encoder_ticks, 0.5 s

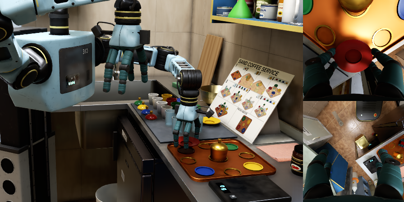R joints 149 52 -123 99 125 -101 -50, 423 -267 334, 0 0 -100, 0 100 0, 112, tips 19 -66 131, 19 66 131, -19 66 131, -19 -66 131. L joints 78 43 -86 103 -100 88 -36, 463 153 45, -1 1 -100, -12 -99 -1, 78, tips 19 47 131, 19 -47 131, -19 -48 131, -19 46 131. Torso joints 737. Base. Camera 786 -1048 526, -34 90 -27, 93 37 3
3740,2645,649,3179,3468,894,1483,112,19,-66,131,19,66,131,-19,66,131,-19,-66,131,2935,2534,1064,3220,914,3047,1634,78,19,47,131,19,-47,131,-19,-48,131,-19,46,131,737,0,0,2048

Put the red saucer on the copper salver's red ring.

3740,2645,649,3179,3468,894,1483,112,19,-66,131,19,66,131,-19,66,131,-19,-66,131,2928,2536,1060,3221,905,3036,1635,63,19,38,131,19,-33,131,-19,-32,131,-19,32,131,737,0,0,2048
